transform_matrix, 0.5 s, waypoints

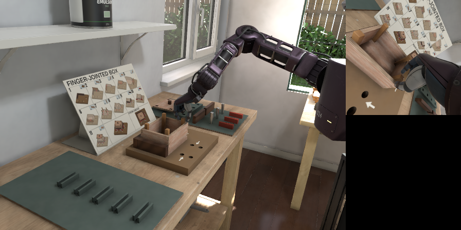R 550 -223 127, -10 -15 -98, 89 -46 -2, 15, tips 13 20 104, 13 58 105, 5 37 60, -9 34 53, -18 34 48. Base. Camera 614 817 549, -2 -93 -37, -100 0 5
matrix: 0.452 0.887 -0.100 0.550 0.874 -0.462 -0.151 -0.223 -0.180 -0.019 -0.984 0.127; gripper: 0.015; thumb: 0.013 0.020 0.104; index: 0.013 0.058 0.105; middle: 0.005 0.037 0.060; ring: -0.009 0.034 0.053; little: -0.018 0.034 0.048
base: 0.000 0.000 0.000

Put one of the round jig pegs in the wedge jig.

matrix: 0.386 0.918 -0.089 0.524 0.900 -0.396 -0.183 -0.263 -0.203 -0.010 -0.979 0.162; thumb: 0.012 0.020 0.104; middle: 0.005 0.037 0.062; ring: -0.009 0.034 0.056; little: -0.018 0.034 0.049
